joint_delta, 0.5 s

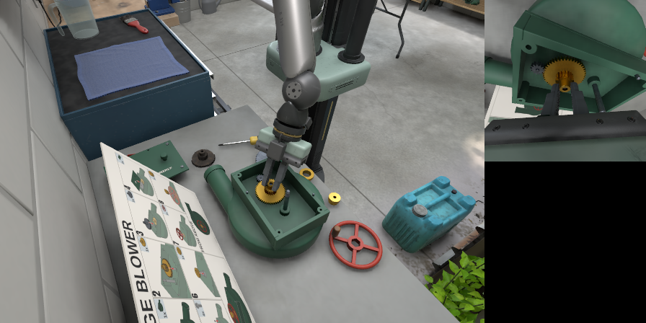R joints -31 43 26 105 -73 27 -94, 452 437 108, 39 19 -90, -44 90 0, 17. Torso joints 584. Camera 704 757 629, -32 -59 -74, -87 50 -2

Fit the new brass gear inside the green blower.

R498501497500496498505517
